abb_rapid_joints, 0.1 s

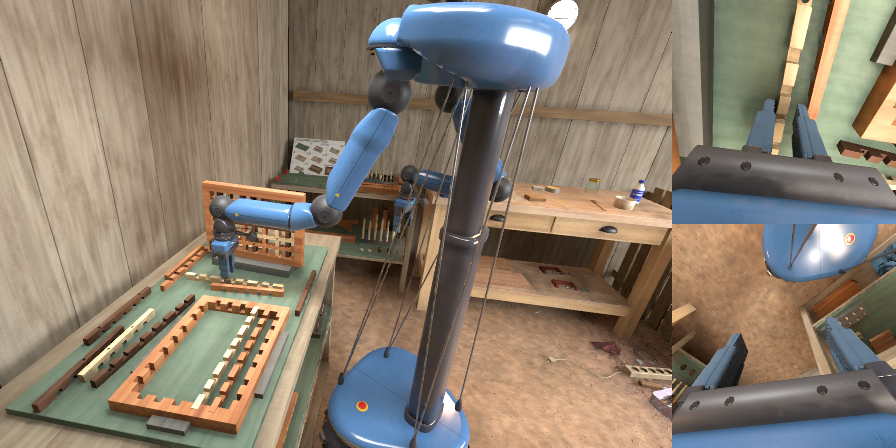R joints -9 -42 138 0 -96 8, 185 -200 942, 0 0 -100, 0 100 0, 94. L joints 33 18 75 0 -93 -3, 468 469 888, 0 -1 -100, -50 86 0, 24. Torso joints 801. Base. Camera -377 1008 1472, 56 -74 -38, -78 -62 6
T_ROB_R: MoveAbsJ [-8.6,-41.8,137.6,0.0,-95.7,8.4], vmax, fine, tool0;
T_ROB_R: g_MoveTo 94.0;
T_ROB_L: MoveAbsJ [33.3,17.7,75.4,0.2,-93.4,-3.0], vmax, fine, tool0;
T_ROB_L: g_MoveTo 24.3;
Set_torso [801.3];
Set_base [0.0,0.0,0.0];

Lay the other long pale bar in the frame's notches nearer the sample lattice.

T_ROB_L: MoveAbsJ [33.3,17.9,71.9,0.2,-89.9,-3.0], vmax, fine, tool0;
